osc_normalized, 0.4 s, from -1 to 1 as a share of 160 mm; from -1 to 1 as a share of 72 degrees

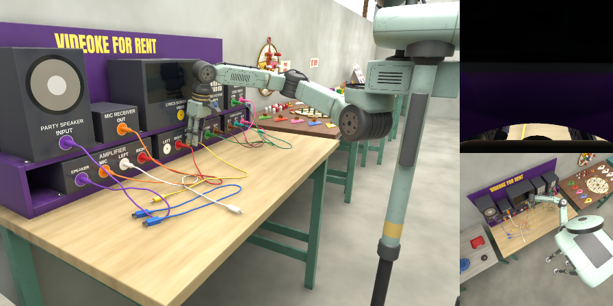R 784 87 67, 18 0 -98, 0 -100 0, 30. Base. Camera 102 976 369, 49 -82 -31, -86 -52 1

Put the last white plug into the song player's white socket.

[-0.021, 0.012, 0.041, 0.000, 0.000, 0.000, 0.37, 0.000, 0.000, 0.000]
